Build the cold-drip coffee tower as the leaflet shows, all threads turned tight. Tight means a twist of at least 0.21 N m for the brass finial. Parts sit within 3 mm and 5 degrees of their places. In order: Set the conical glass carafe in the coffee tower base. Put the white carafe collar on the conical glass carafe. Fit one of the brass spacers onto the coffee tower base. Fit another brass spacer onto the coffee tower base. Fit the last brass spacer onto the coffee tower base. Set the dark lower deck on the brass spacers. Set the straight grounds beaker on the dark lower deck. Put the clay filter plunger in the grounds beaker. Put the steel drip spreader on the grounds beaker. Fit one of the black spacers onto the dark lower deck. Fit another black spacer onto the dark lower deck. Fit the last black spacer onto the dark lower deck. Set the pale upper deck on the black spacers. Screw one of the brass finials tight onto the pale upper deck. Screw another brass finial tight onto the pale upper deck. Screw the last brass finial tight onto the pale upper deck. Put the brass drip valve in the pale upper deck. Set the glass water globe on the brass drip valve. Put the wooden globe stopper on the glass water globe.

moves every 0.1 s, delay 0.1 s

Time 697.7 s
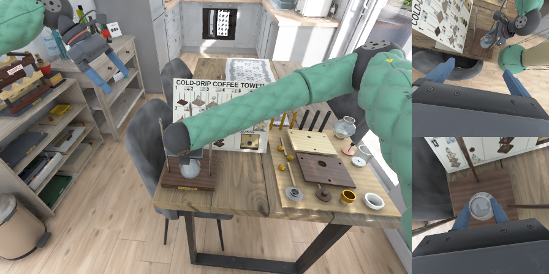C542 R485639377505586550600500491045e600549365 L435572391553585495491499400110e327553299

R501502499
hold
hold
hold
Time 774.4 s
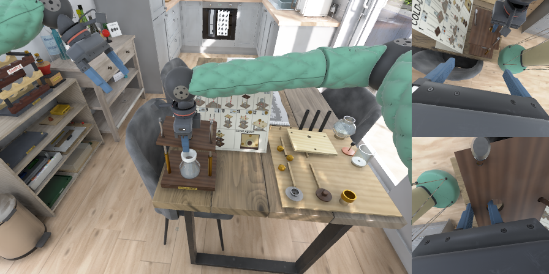C542 R485619368500600500504500600031e610548362 L435571391553585495491499400110e327553299

R501526499
R501518499
R501509499
R501503499500500500515
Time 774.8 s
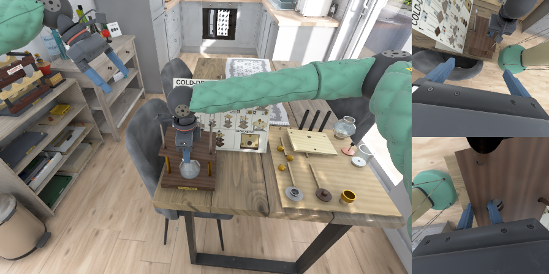C542 R485631368500600500503500600031e609554362 L435572391553585495491499400110e327554299

hold
hold
R501499499
hold
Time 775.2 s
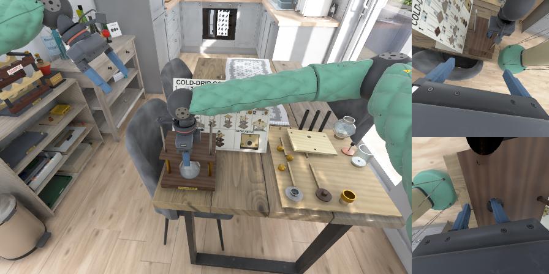C542 R485632368500600500503500600046e609555363 L435571391553585495491500400110e327554299

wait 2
R501489499
R501479499
R502467499
R504460498500500500534e504480498
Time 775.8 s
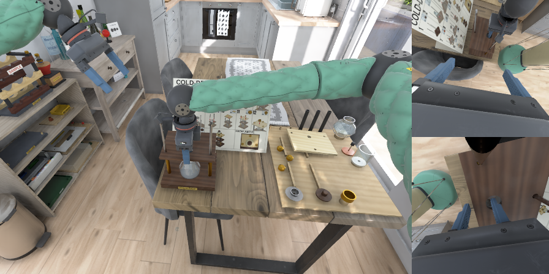C542 R485628368500600501503499600046e609553362 L435572391553585495491499400110e327554299

R514458499500502500500
R526463500501504501500
R540473500501509501500
R550479500502515502500
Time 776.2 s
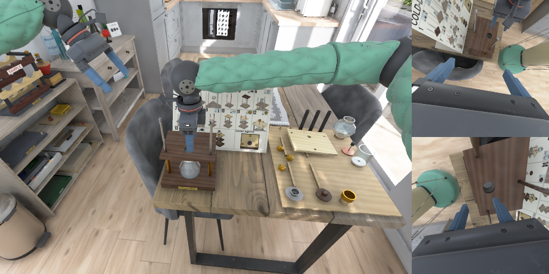C542 R493610369499600502508499600078e621543356 L435571391553585495491500400110e328554299

R555486501502516502500e551497471
R556490501502515502500e550499468
R556493501502514501500e549502466
R555495501501514501500e545505465
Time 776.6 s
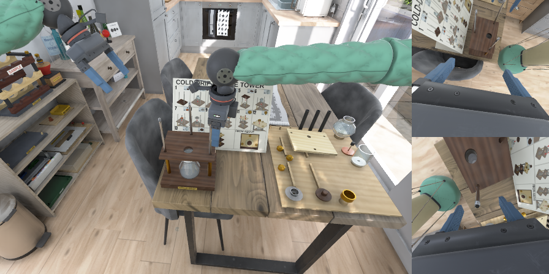C542 R513605369497600505528496596080e638542346 L435571391553585495491500400110e327554299

R555498501501513501500e543507463
R556501501502513502500e543509459
R557503501502515502500
R558505501502516502500
